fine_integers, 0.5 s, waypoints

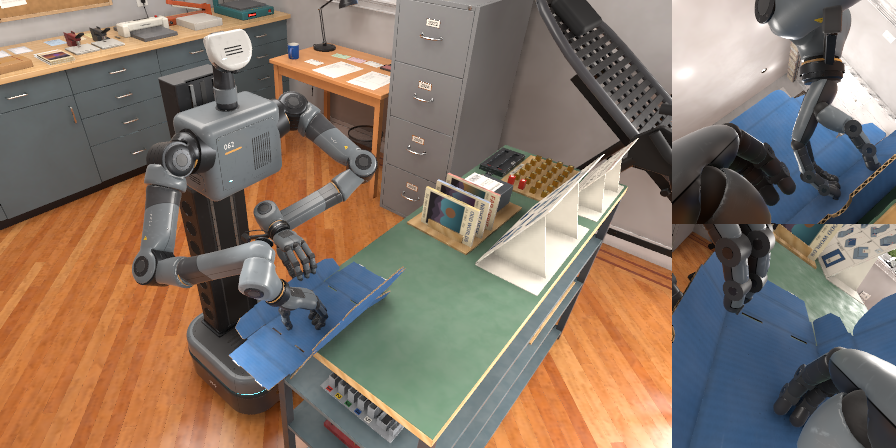R 550 -210 878, 1 -1 -100, 42 91 0, 46, tips 17 14 123, 26 76 124, 6 77 124, -15 78 121. L 453 -123 916, 67 -18 -72, -70 19 -69, 42, tips 17 -15 124, 26 -73 124, 6 -74 124, -15 -76 121. Base. Camera 1149 -771 1786, -53 61 -59, 75 67 1
54988,-21026,87850,6683,30568,-50,4581,1654,1445,12319,2622,7615,12399,560,7738,12422,-1537,7803,12103,45260,-12273,91560,-15533,20268,-8144,4164,1729,-1542,12415,2588,-7270,12439,560,-7442,12440,-1516,-7586,12141,0,0,0

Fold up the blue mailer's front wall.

54910,-21186,85997,6660,30690,8,4395,1753,1863,12413,2624,8044,12523,560,7685,12471,-1549,7847,12096,50062,-12563,93393,-15930,22380,-6368,3867,1643,-1610,12348,2666,-7721,12480,560,-7740,12484,-1524,-7775,12140,-1,0,1
